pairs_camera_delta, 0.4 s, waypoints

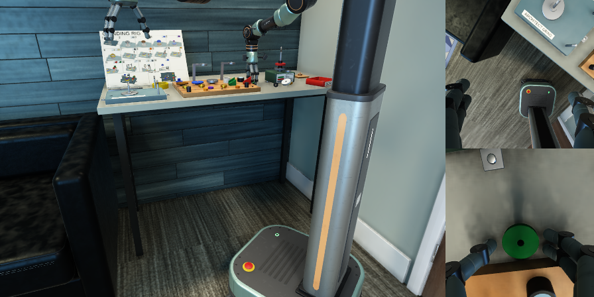R 147 -354 1474, 1 92 40, 23 38 -89, 62, tips 0 -40 146, 12 39 147, -12 39 147. L -310 -375 932, 1 92 39, 62 -32 72, 126, tips 0 75 145, 12 -74 147, -12 -74 147. Base. Camera 1124, -1 -92 -39

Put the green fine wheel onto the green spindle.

R: position x=+0 y=+1 z=+0 rotation rx=+0.0 ry=+0.0 rz=+0.1 grip=-9 thumb thumb_x=+0 thumb_y=+5 thumb_z=+0 index index_x=+0 index_y=-5 index_z=+0 middle middle_x=+0 middle_y=-5 middle_z=+0 | L: position x=+0 y=+0 z=+1 rotation rx=-0.1 ry=+0.0 rz=+0.0 | base forward=+0 left=+0 turn_left=+0.0
